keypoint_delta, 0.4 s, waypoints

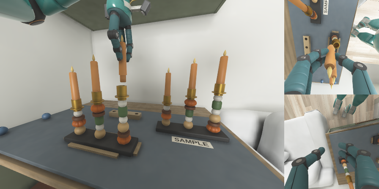R 254 -50 56, 1 100 0, -91 1 42, 34, tips 0 -26 146, 12 25 147, -12 25 147. L -60 -58 297, 0 100 1, -21 1 -98, 11, tips 0 14 144, 12 -15 146, -12 -13 146. Base. Head 46 11. Camera 245, 0 19 98, 100 0 0

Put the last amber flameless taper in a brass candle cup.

R499501498498499505506500502t500501500i500500500m500500500 L498492479502500509498500487t500478489i500519492m500518492 B500500500 E499500
